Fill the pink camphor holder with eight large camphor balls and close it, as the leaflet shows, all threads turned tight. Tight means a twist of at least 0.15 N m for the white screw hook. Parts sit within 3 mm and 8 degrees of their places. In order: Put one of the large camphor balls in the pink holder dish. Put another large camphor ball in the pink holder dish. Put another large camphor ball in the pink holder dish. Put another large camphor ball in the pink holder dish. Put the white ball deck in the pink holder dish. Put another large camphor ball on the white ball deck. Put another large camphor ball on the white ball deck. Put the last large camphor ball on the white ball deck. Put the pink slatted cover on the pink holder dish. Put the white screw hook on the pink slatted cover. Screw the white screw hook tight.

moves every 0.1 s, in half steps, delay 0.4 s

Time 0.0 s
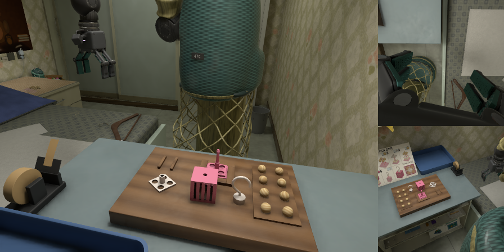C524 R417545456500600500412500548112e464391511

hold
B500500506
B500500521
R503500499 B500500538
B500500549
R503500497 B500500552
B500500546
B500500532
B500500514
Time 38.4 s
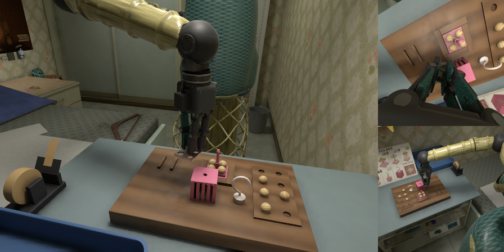C524 R506566377500600500562500421012e411482448

R526522511500484500500
R509518505500490500500
R502508501
hold
hold
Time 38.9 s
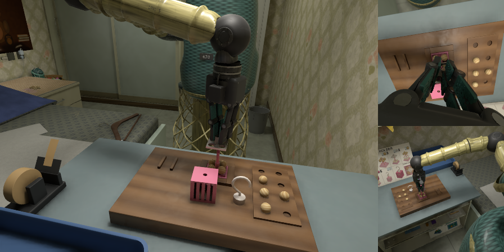C524 R522564384500600500580500440012e420480444

hold
R500500500
R500504500e498508499
R500508500e496514499
R498510499e498508499
R498510499
R502508501
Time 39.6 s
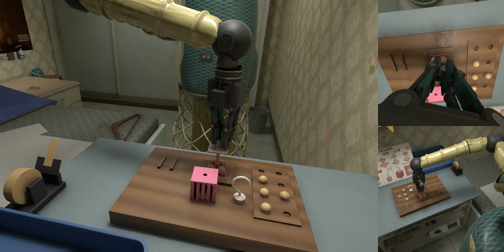C524 R522566384500600500582500443012e421482443

R502508501
R500510500
R500510500
R500510500
R499510502
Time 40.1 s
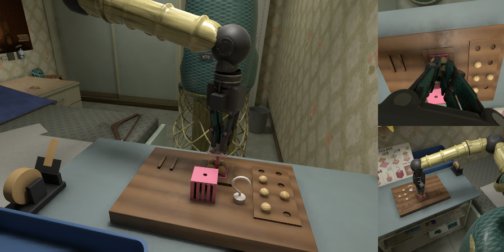C524 R522569384500600500582500443012e421483443

R499510502
R500510500
R502510501
R502510501e498510499
R500510500e498510499
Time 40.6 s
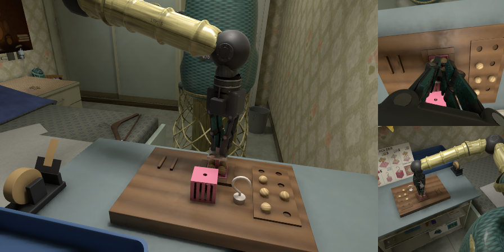C524 R522571384500600500582500443012e421484442

R500510500e498508499
R500510500
R500510500
R502510501
R502506501
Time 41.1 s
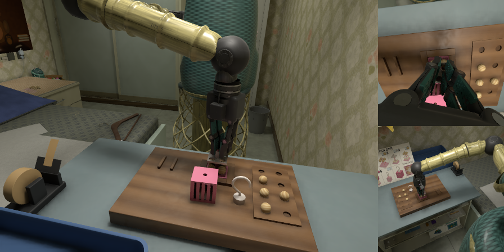C524 R522575384500600500582500443012e421486442

hold
R500500500
hold
hold
R500500500500500500520
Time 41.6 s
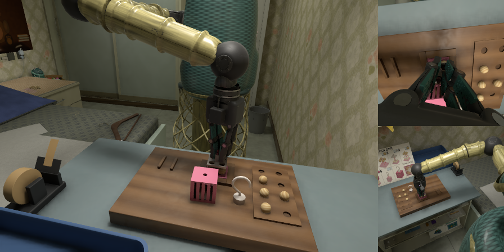C524 R522577384500600500582500443012e422487442

hold
hold
hold
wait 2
R502492501
R502476501
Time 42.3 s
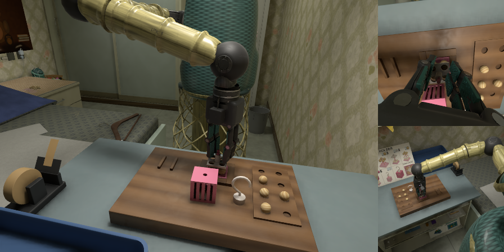C524 R522577384500600500582500443032e421487442

R511460493500504500500e506482500
R527448482500512500500e526480492
R552460467500516500500e551484482
R572484453500518500500e576498471
R582504448500520500500e590512466
R580516447500522500500e592520468
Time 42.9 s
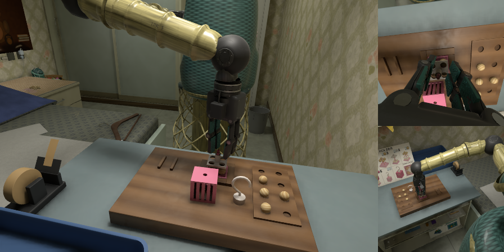C524 R523572383500600500581500442032e422485442

R580524447500522500500e595530470
R577532449498522499500e593530475
R572536453498520499500e588534480
R561538460497518501500e577534487
R544534471497514501500
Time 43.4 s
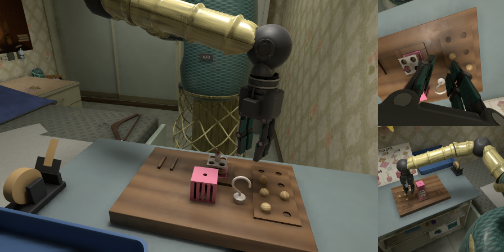C524 R542568371500600501569500428032e443485435

R527530484498510499500
R512520491
R501510496498502499500
hold
hold
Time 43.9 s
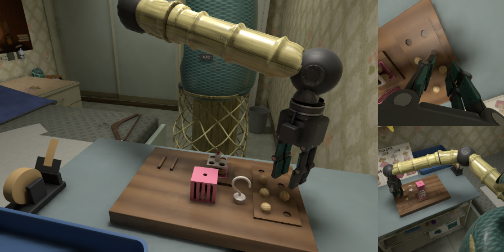C524 R559578360499600501556501417032e465494430

R499514502
R499528502
R501530503e501522498
R502522501
R500512500
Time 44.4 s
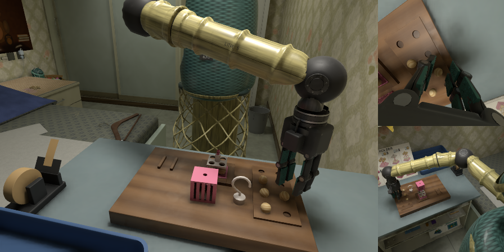C524 R561580359500600500554500416032e468496429

hold
hold
hold
R499498502500500500484
hold
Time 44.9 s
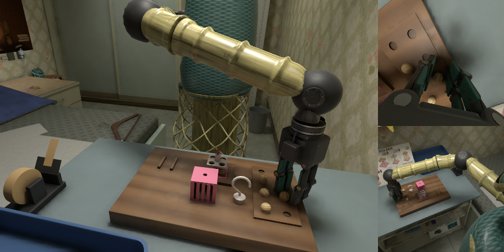C524 R561587359500600500554500416032e468500429

R500500500
hold
R500492500
R499478502
R487460508
R466446518e453464507
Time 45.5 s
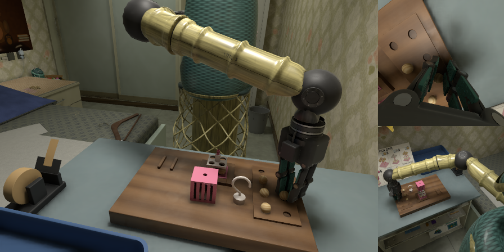C524 R561587359500600500554500416020e468499429

R444442527e430458512
R431448535e418460516
R422456541e410462521
R419464544e409466525
R416472545e409470530
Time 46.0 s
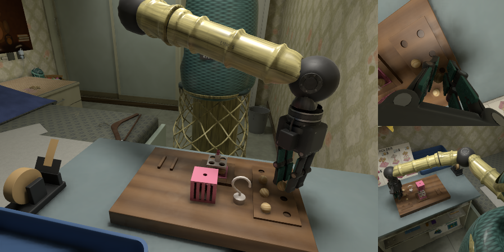C524 R558579361500600500554500416020e462494430

R413480544e410476532
R420492542e417486532
R427506538e428494530
R448518528e450502521
R469526515e473510510
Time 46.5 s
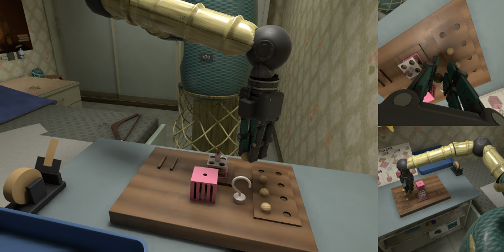C524 R536568372500600499554499416020e438483436

R487522506e491512501
Re497502501
hold
hold
hold
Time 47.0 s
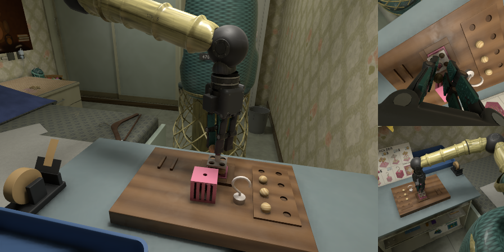C524 R520570380500600500554500416020e421482443

R504516501
R506532502
R504532501e502524494
R502524501
R500514500
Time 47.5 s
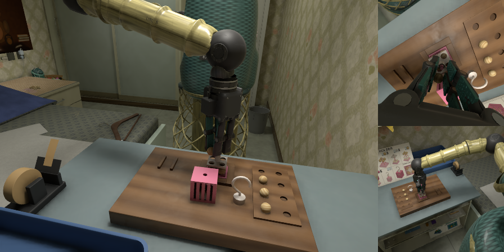C524 R519571381500600500554500416020e421482443

hold
hold
hold
R499500502500500500511
hold
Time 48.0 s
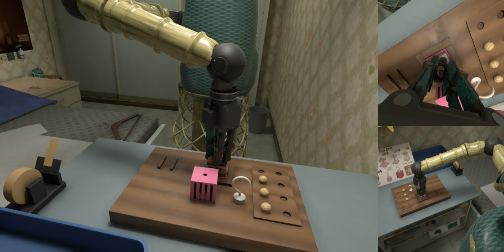C524 R520578381500600500554500416020e422487442

hold
hold
R502496501
R502482501
R503468497500502500500
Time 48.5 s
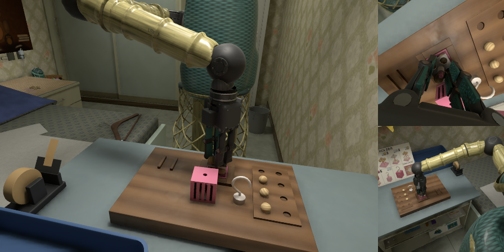C524 R520578381500600500554500416032e422486442

R509454486500512500500
R520450473500522500500e524480493
R537462456500528500500e544492484
R546482442500532500500e564498476
R552498436500536500500e573506473
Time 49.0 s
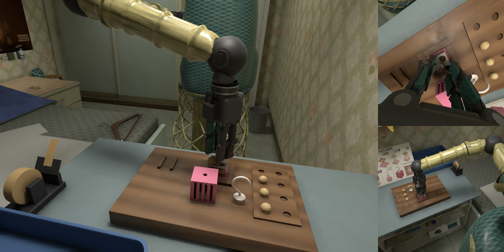C524 R520573380500600500552500415032e422484442

R550506435499536502500e575514473
R550514437497534501500e574520475
R550520437498534499500e576524478
R548528441498536499500e577530478
R545532444497534501500e576534482
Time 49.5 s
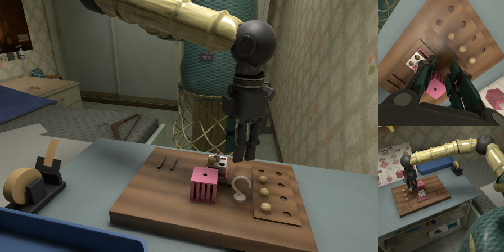C524 R532567366500600501525501403032e435482437

R538538452498530499500
R530542462498528499500
R517536476497522501500
R508528490497512501500
R501514496498506499500
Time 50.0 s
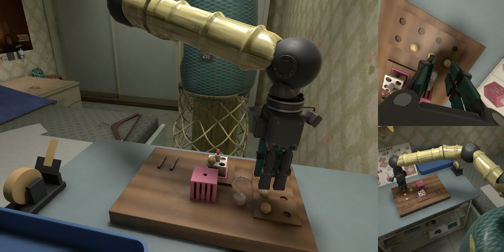C524 R545573350500600501493501400032e457490431

hold
hold
hold
R500514500
R500530500
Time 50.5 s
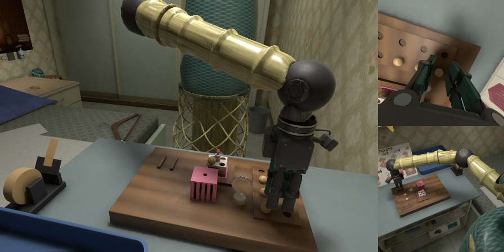C524 R548580345500600501478500402032e467495429

R500532500e500520500
R500522500e498520499
R500510500
hold
hold
